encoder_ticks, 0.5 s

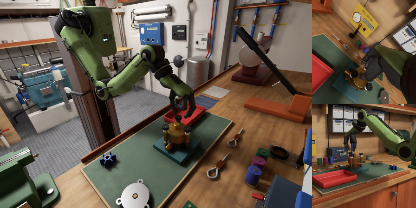R joints 34 10 95 -91 5, 631 -251 1052, 2 -10 -99, 99 -16 4, 28, tips 15 25 124, 24 69 125, 6 69 125, -10 40 66. Torso joints 802. Camera 772 -700 1347, -41 77 -48, 90 44 -6
2439,2163,3131,1011,2102,28,15,25,124,24,69,125,6,69,125,-10,40,66,802

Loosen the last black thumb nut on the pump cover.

2429,2157,3154,970,2199,28,15,25,124,24,69,125,7,69,125,-10,40,66,802
